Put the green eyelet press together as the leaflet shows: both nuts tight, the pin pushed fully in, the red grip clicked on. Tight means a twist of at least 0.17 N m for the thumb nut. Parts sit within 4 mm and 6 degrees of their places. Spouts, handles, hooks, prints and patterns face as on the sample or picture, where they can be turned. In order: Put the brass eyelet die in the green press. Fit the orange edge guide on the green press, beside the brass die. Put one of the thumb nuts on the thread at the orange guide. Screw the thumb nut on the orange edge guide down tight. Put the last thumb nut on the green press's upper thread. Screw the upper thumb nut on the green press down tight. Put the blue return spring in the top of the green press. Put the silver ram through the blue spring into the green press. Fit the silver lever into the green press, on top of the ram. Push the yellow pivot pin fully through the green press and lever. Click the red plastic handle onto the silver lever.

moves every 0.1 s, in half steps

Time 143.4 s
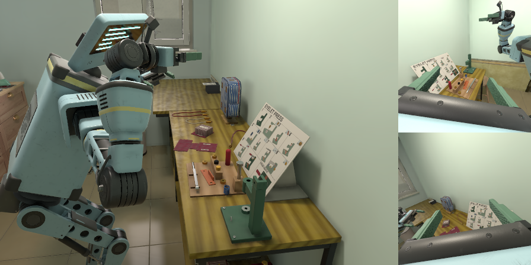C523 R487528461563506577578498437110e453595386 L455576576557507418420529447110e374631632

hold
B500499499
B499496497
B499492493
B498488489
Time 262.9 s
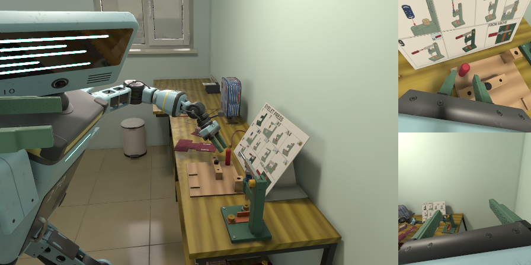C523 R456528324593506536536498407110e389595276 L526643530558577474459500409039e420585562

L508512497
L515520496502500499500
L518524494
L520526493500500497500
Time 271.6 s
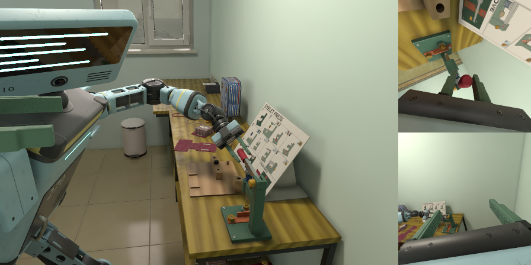C523 R457528324593506536536498407110e389595276 L538618464551551431577437510035e447580545

hold
hold
hold
L492490513
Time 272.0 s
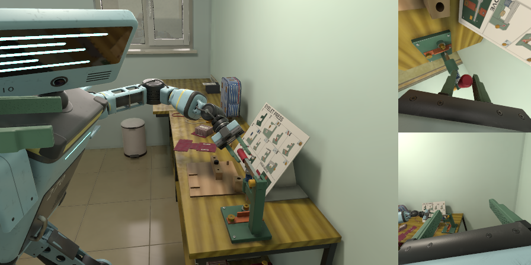C523 R456529324593506536536498407110e389595276 L538618464551551431577437510035e447580545

L479480526
L464470535
L449466539
L431466528
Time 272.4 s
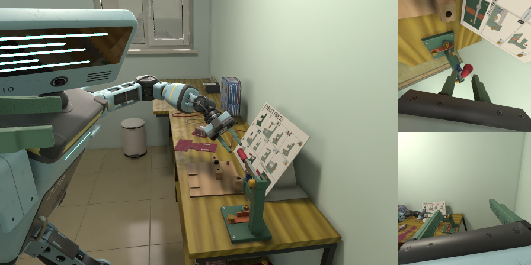C523 R457529324593506536536498407110e389595276 L531612471551551431577437511035e439578552

L417470513
L416476499
L424484490
L443490491e464488515
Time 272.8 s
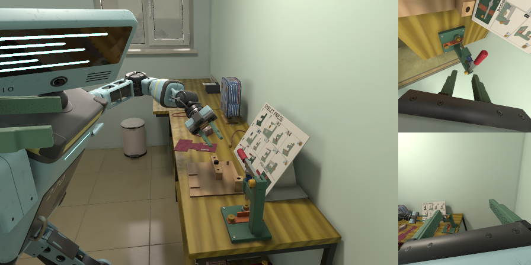C523 R456529324593506536536498407110e389595276 L512607471551551431577437511035e426575559

L462494493
L482496496
hold
L500500500
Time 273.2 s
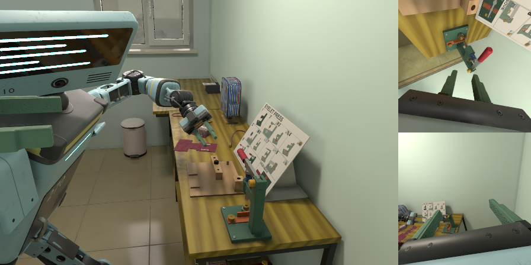C523 R456528324593506536536498407110e389595276 L509606471551551430577437511035e423574561

hold
hold
hold
hold
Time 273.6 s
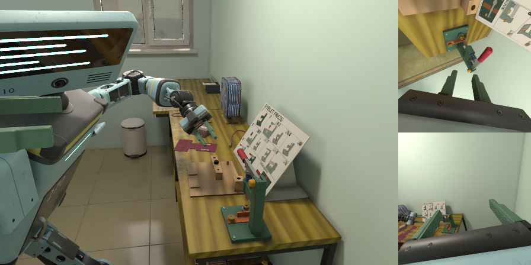C523 R456528324593506536536498407110e389595276 L508606471551551430577437511035e423574561

hold
hold
hold
hold
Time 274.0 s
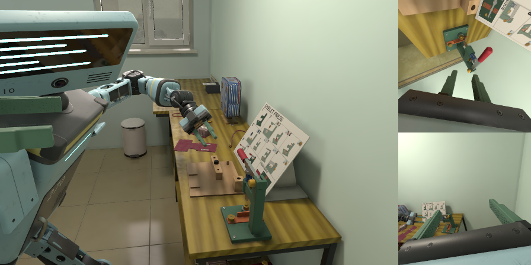C523 R456528324593506536536498407110e389595276 L509606471551551430577437511035e423574561

done
